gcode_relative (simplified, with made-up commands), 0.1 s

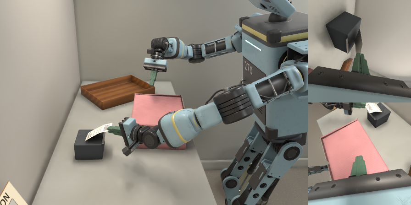R 527 -131 214, 20 60 -78, 95 -31 0, 0. L 702 164 130, 80 -57 -20, 25 1 97, 0. Base. Camera 606 1121 713, -7 -90 -43, -100 6 4

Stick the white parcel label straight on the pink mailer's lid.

T1 G91 G1 X0.0 Y0.0 Z0.0 A0.0 B0.0 C0.0 S0.2
T2 G91 G1 X-3.4 Y1.1 Z18.2 A0.0 B0.0 C0.0 S0.0
